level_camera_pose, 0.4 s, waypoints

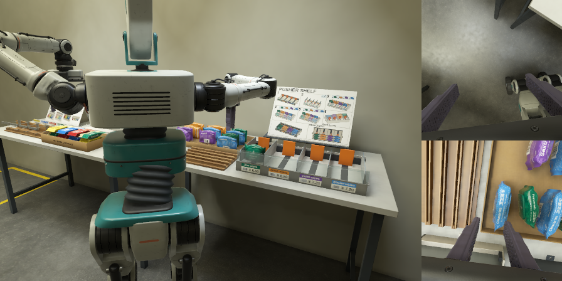R 113 382 1467, 0 100 -1, 44 1 90, 46. L -620 240 1214, 0 100 0, 98 0 20, 128. Base. Camera 531, 0 30 95, 100 -2 0
R528595617500600499544501590046 L345560554500600500598500520128 B500500500

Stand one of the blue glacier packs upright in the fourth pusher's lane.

R525600624500600500544500590046
